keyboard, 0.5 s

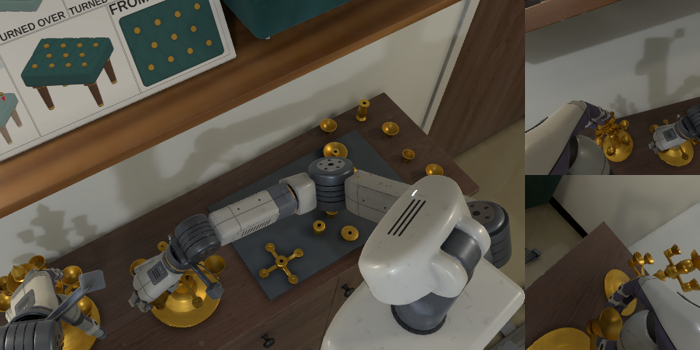R -215 1196 499, -10 98 15, -84 0 -54, 36, tips 15 20 124, 24 70 125, 7 72 125, -10 43 55, -22 42 51. L -269 830 335, 25 94 24, 68 0 -73, 96, tips 15 12 123, 21 -106 124, 4 -106 125, -13 -107 122, -28 -104 102. Base. Camera 1351, 1 83 56, 100 -1 0

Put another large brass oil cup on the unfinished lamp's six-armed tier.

R> f6 x15
